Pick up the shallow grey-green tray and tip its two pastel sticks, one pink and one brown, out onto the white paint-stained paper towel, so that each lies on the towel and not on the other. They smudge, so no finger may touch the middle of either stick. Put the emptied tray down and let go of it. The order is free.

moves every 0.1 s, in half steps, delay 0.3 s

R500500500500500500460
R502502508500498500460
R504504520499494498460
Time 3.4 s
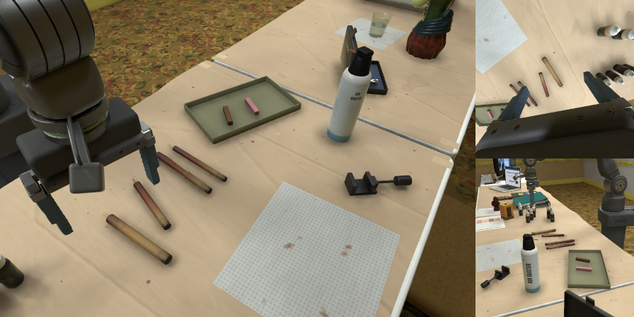C546 R462588312500600500425500434110

R511508542500488496500
R518514566500480491460
R522520586499474489460
R523522597499472489500
R527524604499470489500
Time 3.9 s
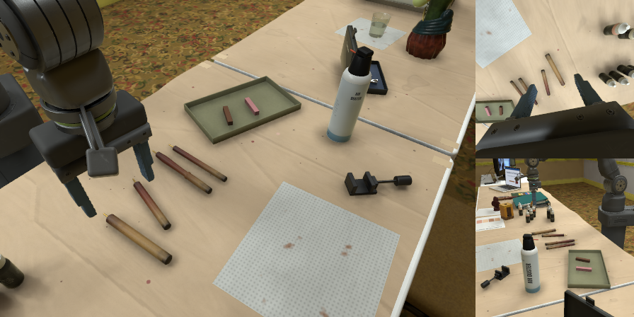C546 R464589319502600500429501429070

R528522605499470489500
R527522606498470488500
R527524604499470487500
R527522604500468488500
R526522602500470488500
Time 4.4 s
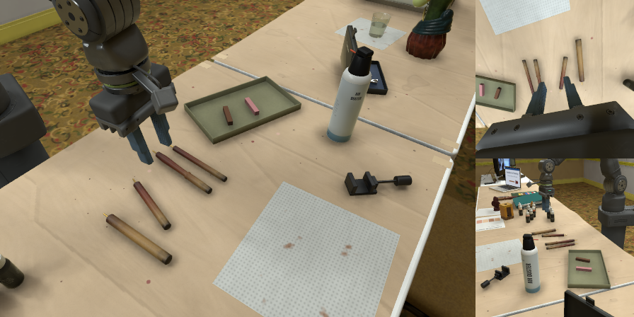C546 R470595346512599500451506413036

R526522605500470488500
R527524608498468488500
R527524608498468488500
R527522608500470488500
R526522605500470488500
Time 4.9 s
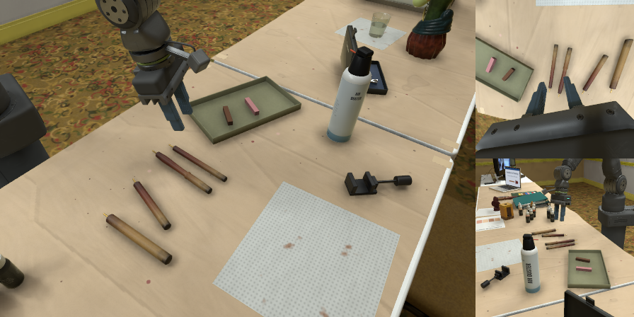C546 R477602373523597504478509403036

R527524606500470488500
R527522606499468489500
R528522605498468488500
R527522606499470487500
R526524605500470488500
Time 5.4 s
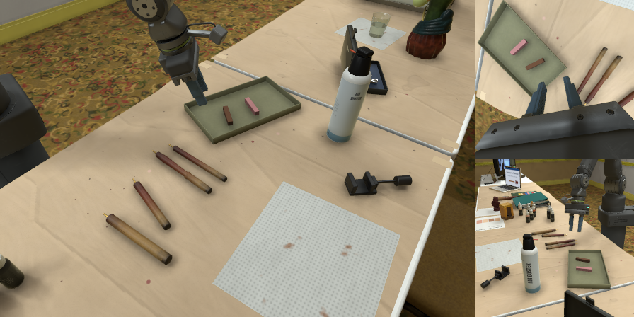C546 R484608402531595510507508401036

R527526606500470488500
R526528605500470488500
R525532600499470489500
R521536589499472489500
R515536560500478491500
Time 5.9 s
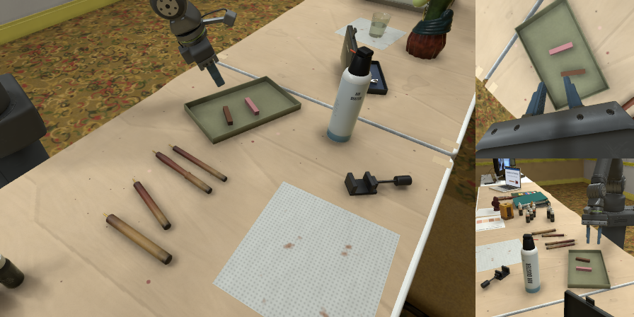C546 R491614431537591518536504407036

R509532534502486495500
R504520511501494497500
hold
hold
R500500500
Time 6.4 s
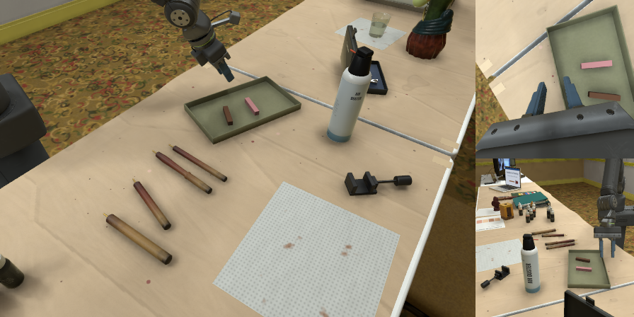C546 R495623448539588525553500415036

hold
R500502500
R502510495
R501524490
R502540487
R502548487
R501540490
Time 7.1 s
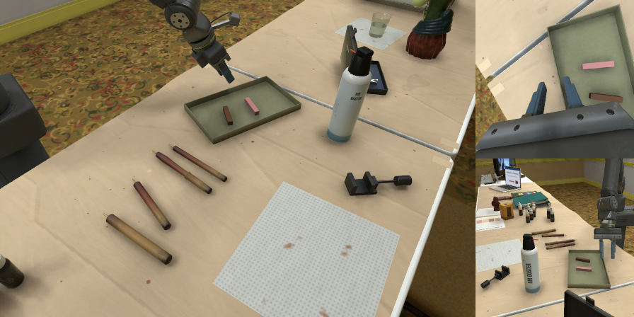C546 R495625447540588525554500416036

R500526496
R499512498
R500506500
hold
hold
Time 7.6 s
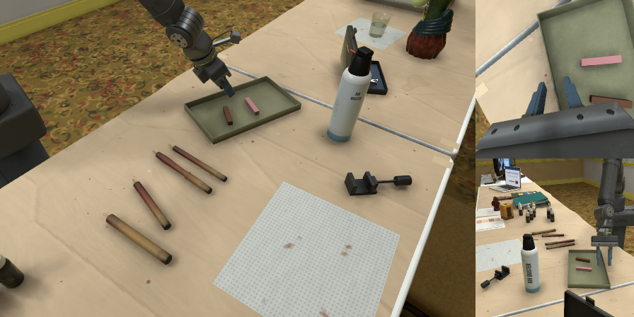C546 R495634445540588525554500416036

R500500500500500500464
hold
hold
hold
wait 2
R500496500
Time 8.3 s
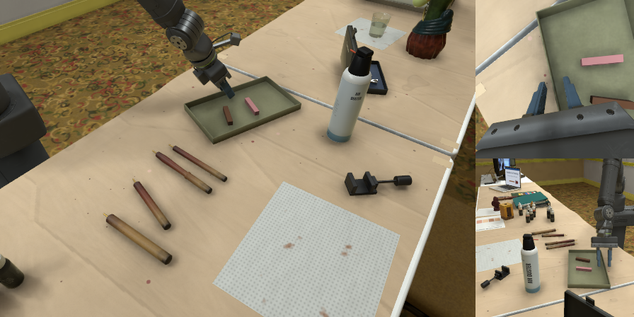C546 R495635445540588525554500416023

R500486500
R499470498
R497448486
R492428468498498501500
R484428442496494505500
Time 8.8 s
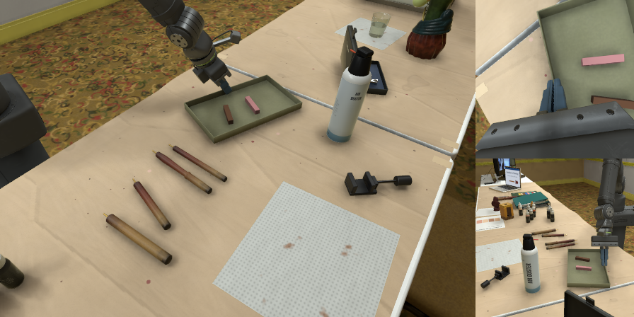C546 R495633445540588525554500416002

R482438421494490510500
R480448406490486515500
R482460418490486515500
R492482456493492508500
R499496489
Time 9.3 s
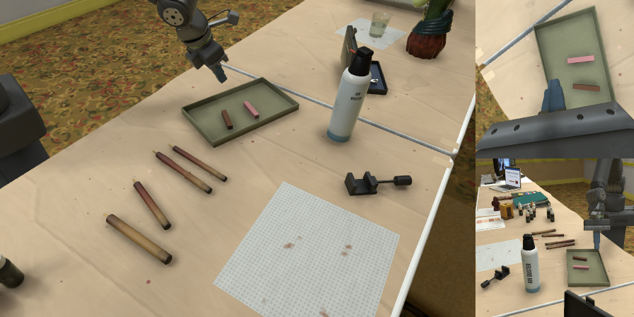C546 R492616431534591524558500419000

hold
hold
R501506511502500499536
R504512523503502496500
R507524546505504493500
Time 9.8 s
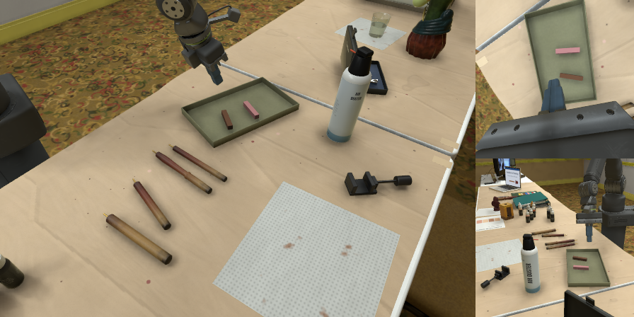C546 R490612423528593522562500422000

R509536566507506492500
R511554574508508489500
R511564569509508488500
R507566546
R503562521
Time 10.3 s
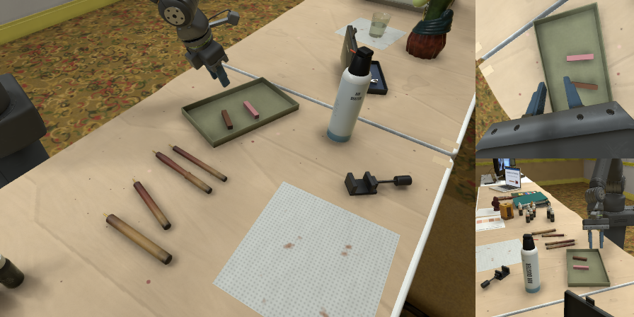C546 R492619434534591525560500420036

R500544504
R500530500
R500514500
hold
hold
